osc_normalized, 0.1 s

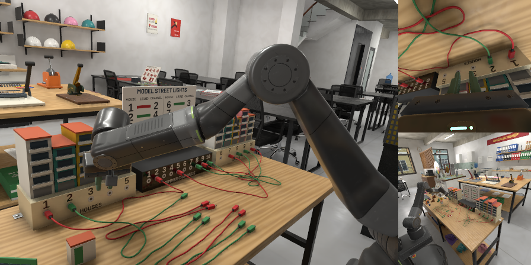R 703 330 108, 49 -16 -86, 31 95 0, 20. Base. Camera 49 663 466, 66 -71 -26, -71 -70 8

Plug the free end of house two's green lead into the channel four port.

[-0.038, -0.178, -0.006, 0.001, -0.004, -0.173, 0.64, 0.000, 0.000, 0.000]
